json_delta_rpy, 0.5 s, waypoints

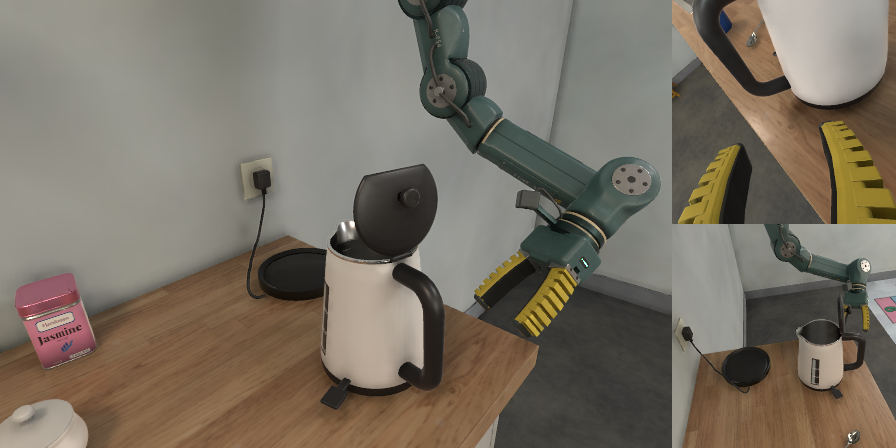R 181 244 99, 74 -29 -61, -48 -86 -17, 62. Base. Camera 629 408 422, -63 -67 -40, -71 70 -4

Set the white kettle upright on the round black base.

{"arm": {"position": {"x": 56.0, "y": -0.1, "z": 18.6}, "rotation": {"roll": -30.7, "pitch": -5.5, "yaw": 17.9}, "grip": 0.67}}
